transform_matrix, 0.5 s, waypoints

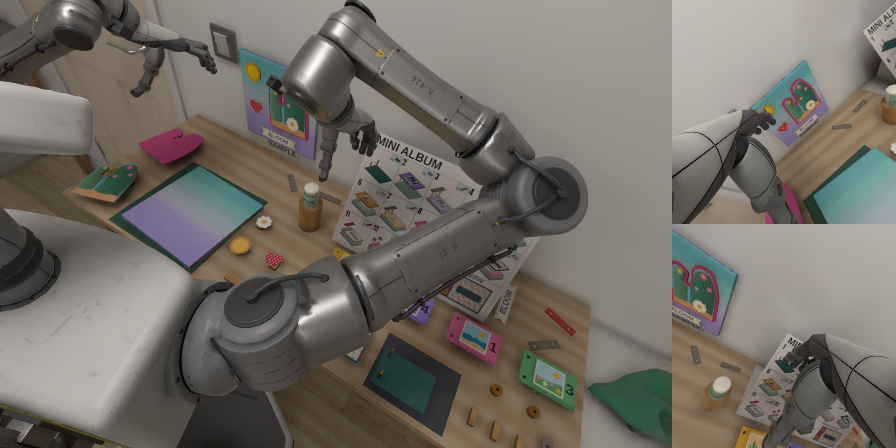R 478 -240 1139, 0 0 -100, 89 -45 0, 104, tips 9 -10 133, 25 112 135, 7 113 135, -11 113 131. L 579 156 1152, 0 0 -100, -89 45 0, 104, tips 6 38 115, 25 -139 115, 7 -140 115, -11 -139 112. Base. Camera -44 -307 1562, 64 7 -76, 23 -97 10
right matrix: 0.449 0.893 -0.002 0.478 0.893 -0.449 0.001 -0.240 0.000 -0.002 -1.000 1.139; gripper: 0.104; thumb: 0.009 -0.010 0.133; index: 0.025 0.112 0.135; middle: 0.007 0.113 0.135; ring: -0.011 0.113 0.131
left matrix: -0.448 -0.894 0.000 0.579 -0.894 0.448 0.001 0.156 -0.001 0.001 -1.000 1.152; gripper: 0.104; thumb: 0.006 0.038 0.115; index: 0.025 -0.139 0.115; middle: 0.007 -0.140 0.115; ring: -0.011 -0.139 0.112
base: 0.000 0.000 0.000

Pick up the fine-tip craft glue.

right matrix: 0.449 0.893 -0.002 0.478 0.893 -0.449 0.001 -0.241 0.000 -0.002 -1.000 1.139; gripper: 0.093; thumb: 0.010 -0.002 0.134; index: 0.025 0.104 0.136; middle: 0.007 0.105 0.135; ring: -0.011 0.105 0.131
left matrix: -0.493 -0.870 -0.001 0.582 -0.870 0.493 0.002 0.161 -0.001 0.002 -1.000 1.145; thumb: 0.006 0.033 0.118; index: 0.025 -0.136 0.118; middle: 0.007 -0.137 0.117; ring: -0.012 -0.137 0.114
